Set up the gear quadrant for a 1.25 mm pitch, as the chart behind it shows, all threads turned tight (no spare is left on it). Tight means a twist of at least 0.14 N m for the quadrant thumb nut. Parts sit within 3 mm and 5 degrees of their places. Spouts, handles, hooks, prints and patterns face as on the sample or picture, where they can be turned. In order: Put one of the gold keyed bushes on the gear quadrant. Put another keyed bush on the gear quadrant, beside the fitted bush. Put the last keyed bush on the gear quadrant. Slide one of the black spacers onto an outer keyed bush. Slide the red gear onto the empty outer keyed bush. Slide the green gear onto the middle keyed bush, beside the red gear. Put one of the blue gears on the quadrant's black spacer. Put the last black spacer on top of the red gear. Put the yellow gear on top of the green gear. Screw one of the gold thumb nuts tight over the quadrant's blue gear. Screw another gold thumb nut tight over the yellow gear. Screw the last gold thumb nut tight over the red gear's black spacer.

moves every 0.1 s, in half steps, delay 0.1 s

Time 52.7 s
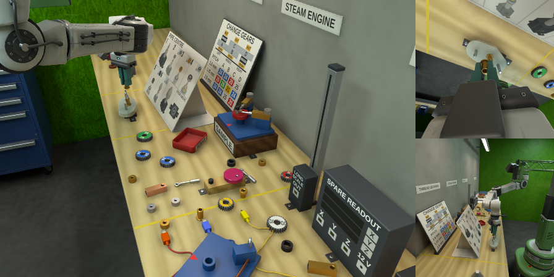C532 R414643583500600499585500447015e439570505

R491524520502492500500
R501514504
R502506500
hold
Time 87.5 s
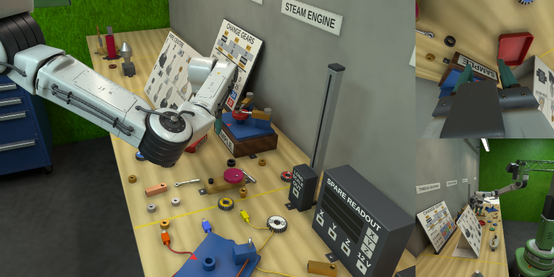C532 R506646491510597522409500541059e476593397

R595502440505536495500
R595502442505536495500
R597502444503534495500
R599502446503534495500
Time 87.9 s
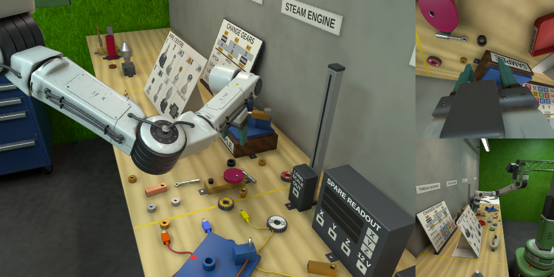C532 R526646478518596522423500564059e475593393

R602502449505536495500
R602502449505536493500
R600510451503536493500
R597518454503534493500
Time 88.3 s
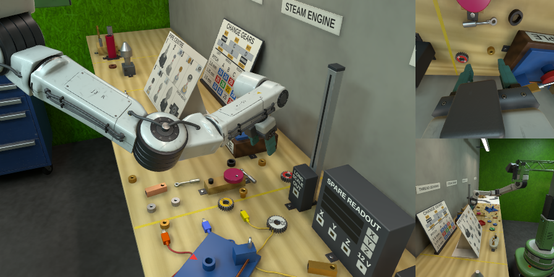C532 R548647467527594520442499582059e477590395

R576532465503530493500
R553540476501524494500
R527536488499516496500
R510524497500508498500
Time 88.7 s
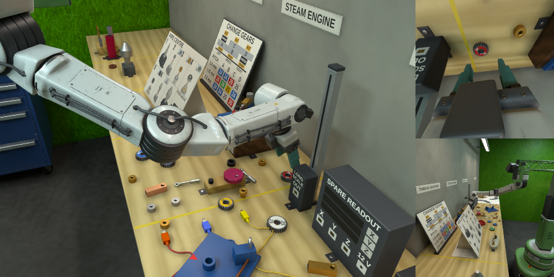C532 R562653460533593515459500591059e478590400

R502512500
hold
hold
hold
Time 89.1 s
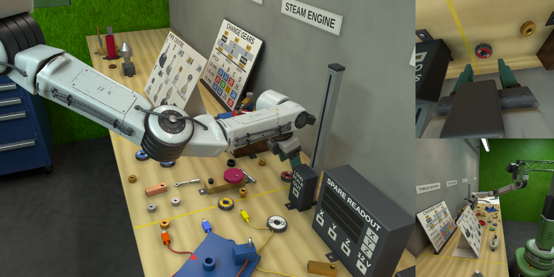C532 R563657460534593514462500592059e478591401

R500512500
R500524500
R498534500
R498536502
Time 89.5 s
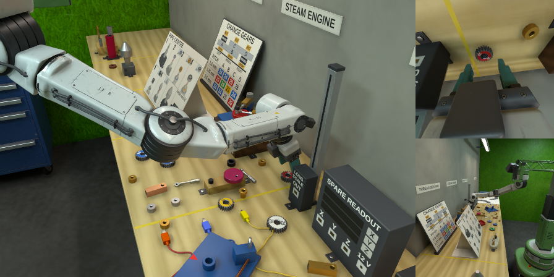C532 R563660460534593514462500592059e478592402

R500536500
R500528500
R500516500
hold
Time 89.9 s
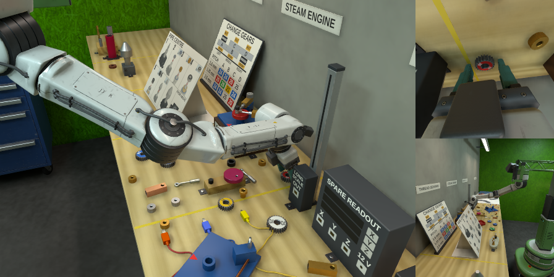C532 R563667460534593514462500592059e477595404

hold
R498498500500500498474
hold
hold
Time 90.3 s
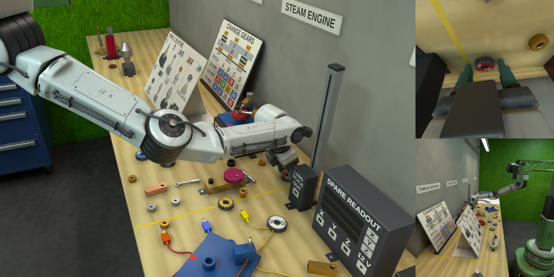C532 R563667460535593514462500592055e477595404

hold
hold
hold
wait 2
R500482500
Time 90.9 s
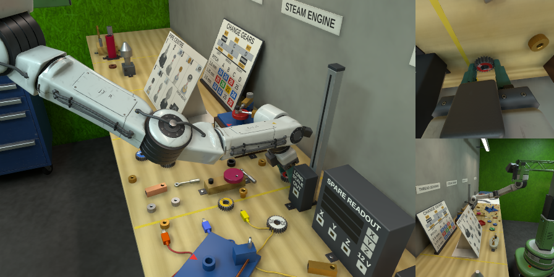C532 R563667460535593514462500592042e477595404

R500462500500498500500
R492436503500490500500
R479420511500482502500e499482468
R453420527500474502500
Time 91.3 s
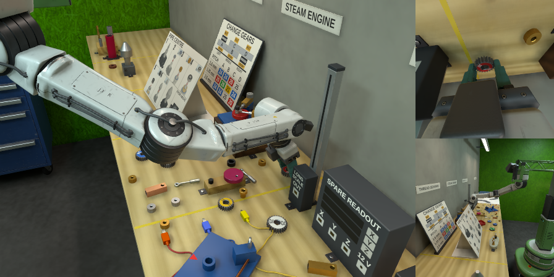C532 R562658461534593516457501590042e478592399

R429434540500472500500
R410456551500470500500
R403476554500470502500
R397490557500470502500
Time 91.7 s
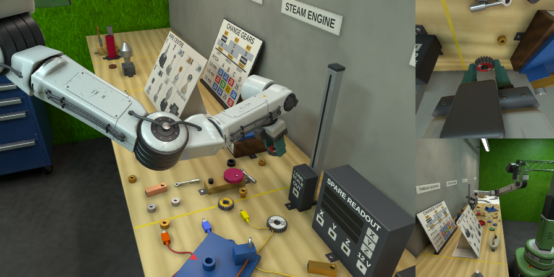C532 R547646469530593522440501580042e475592393

R397496557500470502500
R397498559500468502500
R397496559500468500500
R397496557500470500500
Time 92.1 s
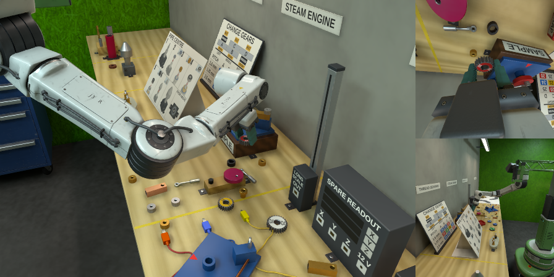C532 R528645480525593528425500567042e473595391

R397496557500470502500
R399496559500470502500e499516520
R399496559500470500500
R400496563500470500500
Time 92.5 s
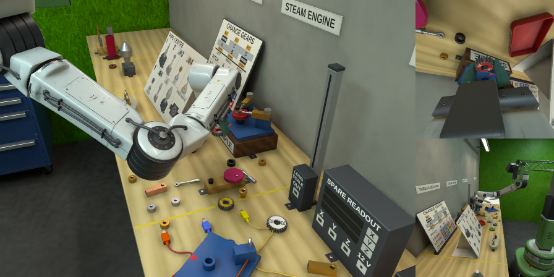C532 R503644494517593533411500546042e473598395

R404494564500470500500
R405496568500470502500
R409496569500470502500
R409496573500470500500
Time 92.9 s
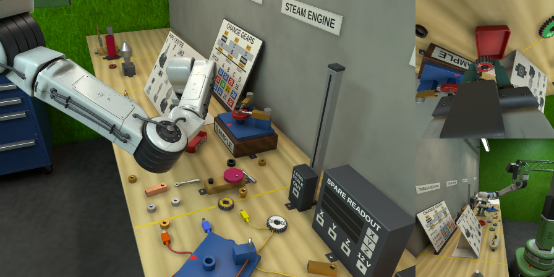C532 R485643506511593536404500528042e475598403

R412494575502470500500
R414494577502470500500e507504580
R418494578500470500500e504502588
R419496582500470500500
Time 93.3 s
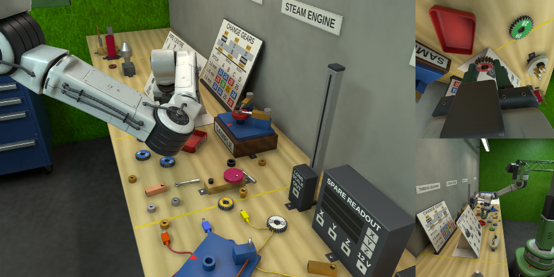C532 R467642522503593537400500506042e478598418

R421494586500470500500
R425494587502470500500
R427494587502470502500
R427496587500470502500
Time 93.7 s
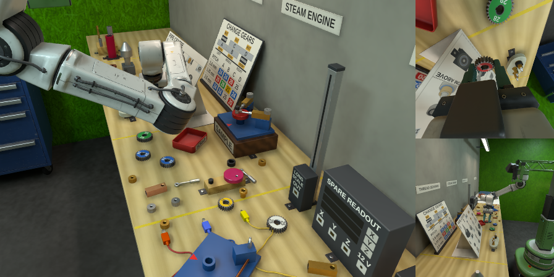C532 R448642542493593537402500481042e477596445

R427494587500470500500
R427494587502470500500
R427496587502470500500
R430496589502470500500e451484596
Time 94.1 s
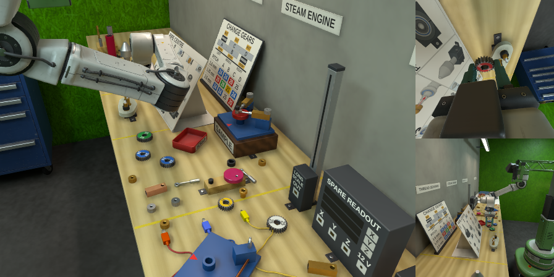C532 R434641558486593534407500462042e472592461

R428496589502470500500e443484595
R429504585502472500500e436484590
R435512580500472500500e431486582
R454526559500478500500e441496557
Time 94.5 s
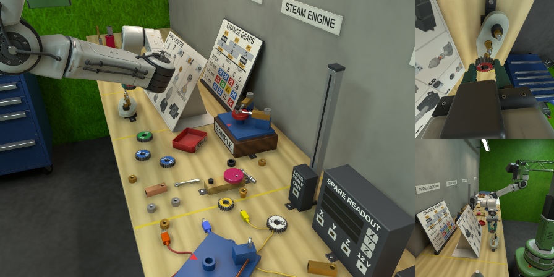C532 R419641577479593530418500443042e460588482

R473538534502484500500
R490538514
R497532505
R500518500500500500500
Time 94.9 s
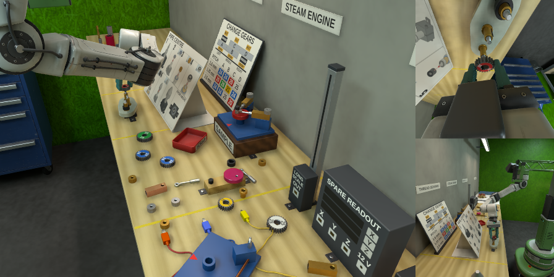C532 R411649586475593528426500433042e450590490

hold
R502500500
hold
hold
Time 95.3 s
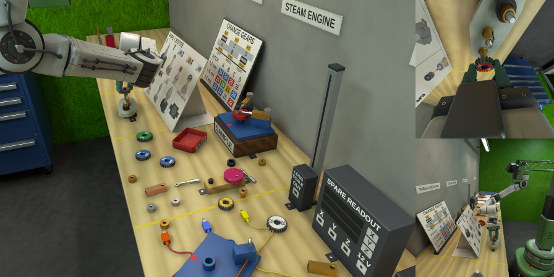C532 R412651586475593528426500433042e450590491

hold
R500500498
R500504498
R500508498
R500510500
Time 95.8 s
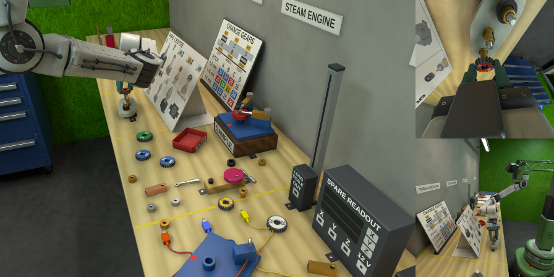C532 R412651586475593528426500433042e450590490

R500512500
R500512500
R500510500500502500500
R500508500
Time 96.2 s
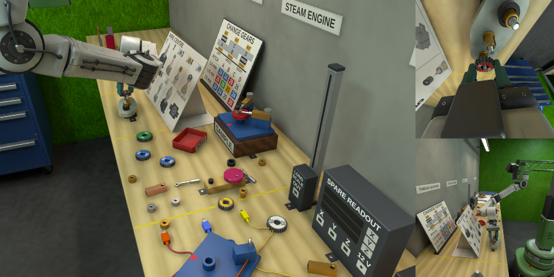C532 R412654586475593528426500433042e449591490

R498510500500504500500
R500510500
R500510498500502500500
R500510498500502500500
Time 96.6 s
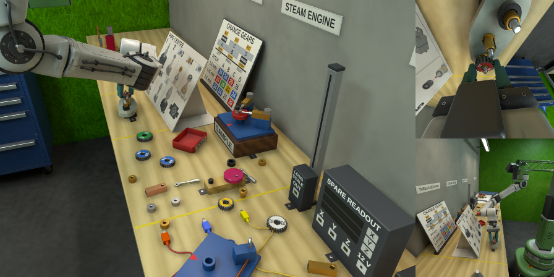C532 R412656586475593528424500435042e448592490

R500512500500504500500
R500510500
R500508500500502500500
R500504500
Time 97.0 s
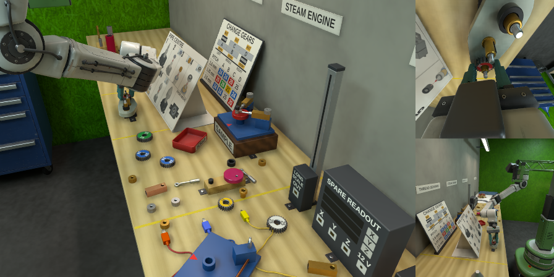C532 R412659586476593529423500436042e448593490

hold
hold
R500500500500500500510
R500500500500500500509
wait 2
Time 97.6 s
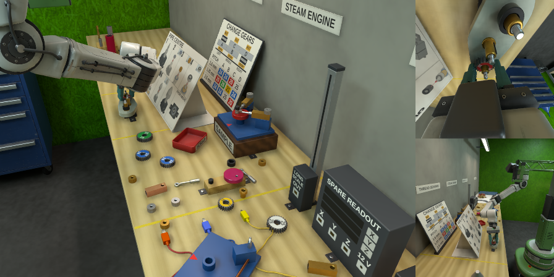C532 R412659586476593529423500436048e447593490

hold
hold
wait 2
R500482500
R500462498500500500524
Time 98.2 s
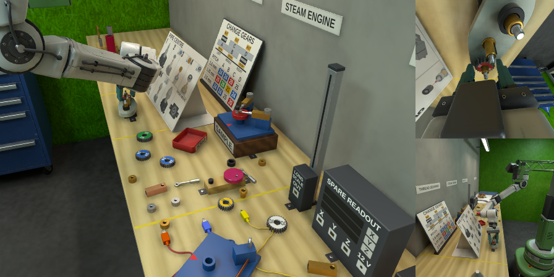C532 R412658586476593529423500436051e448593490

R500440498500498500500
R503432492500494498500
R514442470495484495500
R524462442493472493500
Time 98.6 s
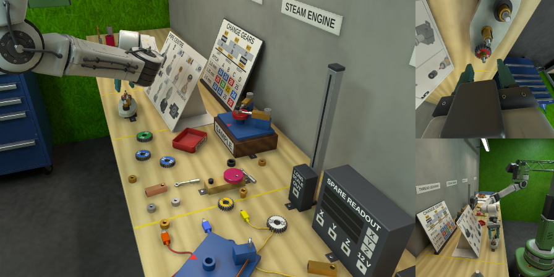C532 R412647584476593528425500434059e451589490

R530482423491466491500
R534496414491464491500
R536504414491462491500
R538506414492462489500
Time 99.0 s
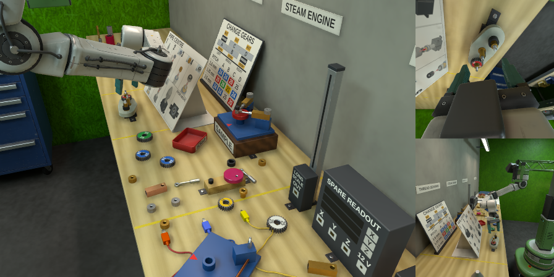C532 R419643568477596516443500418075e460586483

R536508414492462489500e537504450
R536510414494462489500e535504449
R538510414494464489500e535500447
R538508414494464487500e535494447
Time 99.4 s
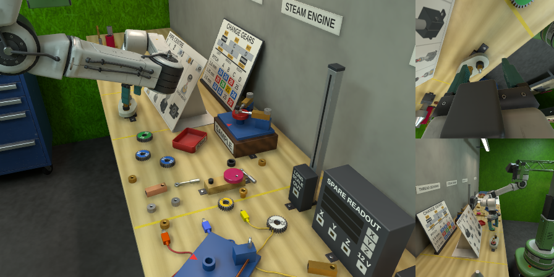C532 R427645550482598507468501405075e469587472

R539510416496462486500
R539514418498462488500
R539518418498464488500
R535526422498464486500
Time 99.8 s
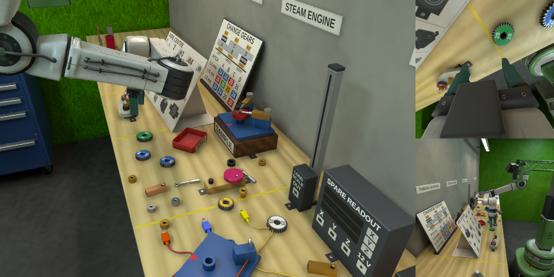C532 R435648533490600502494501400075e477585460

R529538435498466488500
R524546452499470490500
R512540474501480492500
R505526491501490496500
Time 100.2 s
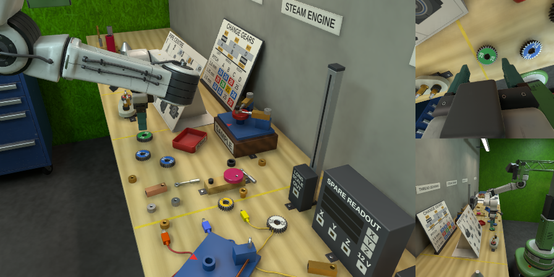C532 R441656520499600500518500402075e481585449

R500512500500496498500
R500504500
hold
hold
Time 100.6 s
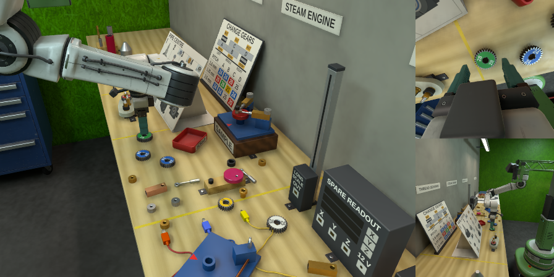C532 R441658520500600500521500402075e481585449

R500510498e495514495
R498524498e493520495
R498534498
R500536498500498500500
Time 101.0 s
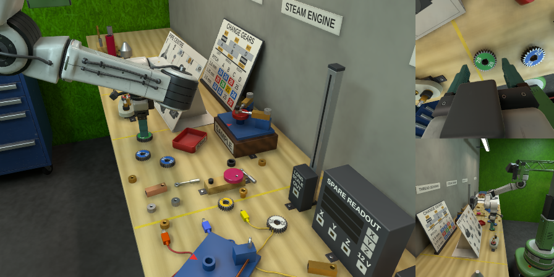C532 R441662520500600500520500402075e480588448

R500534498
R500530498
R500516500
hold
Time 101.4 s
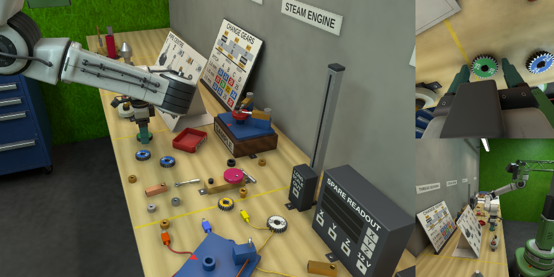C532 R441669519500600500521500402075e478591448

hold
R500500500500500500473
hold
hold
hold
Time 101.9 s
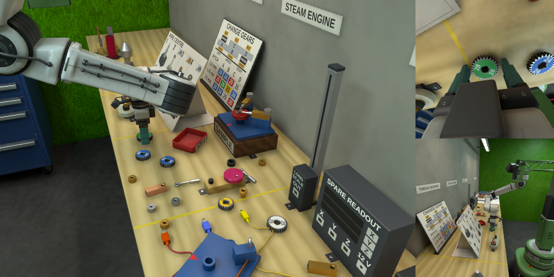C532 R441669519500600500521500402069e478591448

hold
hold
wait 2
R500482500
R498466500500502500500
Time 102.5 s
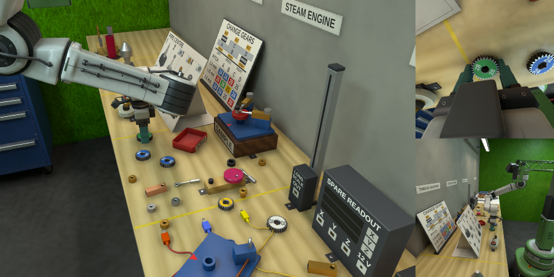C532 R441669519500600500521500402059e478590448

R498454502500512500500
R499450504500524500500
R495450509500532500500
R494452515500536500500e497498510
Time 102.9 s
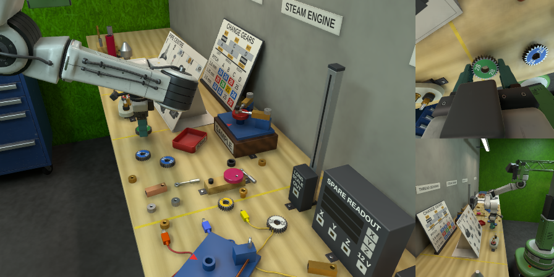C532 R441661520500600500513500401059e480588448

R489456522500536500500e495500519
R486462528500536500500
R485468534500536500500
R483472537500536500500
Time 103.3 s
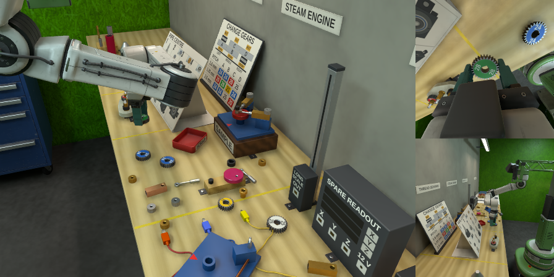C532 R438651525500600500483500401059e478587454

R481476539500536500500
R482482541500536500500
R480486543500536500500
R480488545502536500500
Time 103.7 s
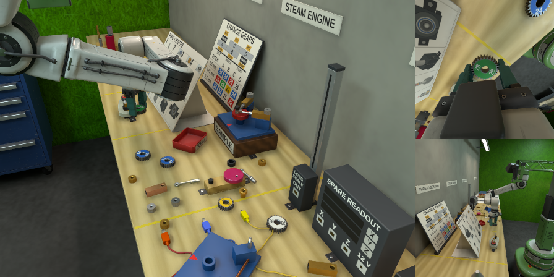C532 R435647533500600500460499408059e476586461

R480490545502536500500
R480492543500536500500
R478494544500536500500
R478494546500536500500e469506539
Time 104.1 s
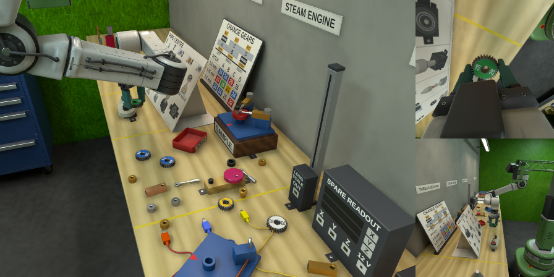C532 R430645543500600500435499424059e469586472

R480492545500536500500
R480492543500536500500
R480494543502536498500
R478494546502534498500
